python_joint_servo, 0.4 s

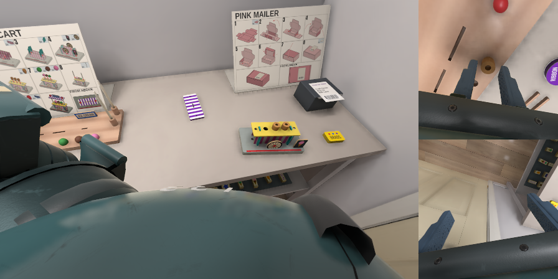R joints 151 70 -117 113 -60 111 -119, 331 -336 1142, 0 0 -100, 30 95 0, 110. L joints 104 125 -104 58 -96 84 -95, 3 775 850, 0 1 -100, -50 -87 0, 33. Torso joints 358. Base. Head 31 53. Camera 93 38 1278, 52 31 -80, 51 -86 0
right.servo_j([2.628, 1.223, -2.039, 1.970, -1.043, 1.930, -2.079])
right.gripper.move(0.110)
left.servo_j([1.813, 2.175, -1.808, 1.019, -1.675, 1.464, -1.653])
left.gripper.move(0.033)
torso.move(0.358)
base.move(0.000, 0.000, 0.000)
head.move(0.535, 0.920)

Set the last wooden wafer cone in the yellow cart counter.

left.servo_j([1.846, 2.168, -1.873, 0.993, -1.667, 1.422, -1.663])
head.move(0.534, 0.918)
